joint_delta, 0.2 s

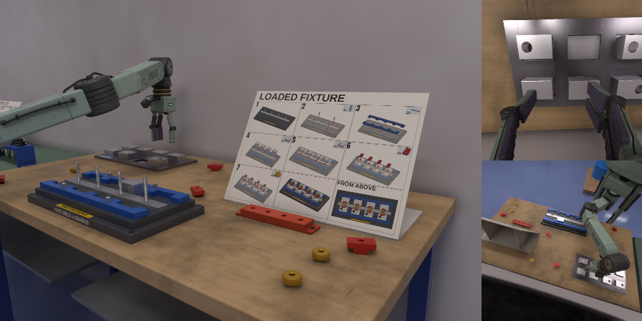R joints 10 107 -86 61 -77 102 -150, 807 240 953, 0 0 -100, -40 92 0, 74. Torso joints 597. Base. Camera 481 -1097 1164, 41 88 -22, 90 -43 -2

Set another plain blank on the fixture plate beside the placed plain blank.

R502500501502500499500500 B499517515
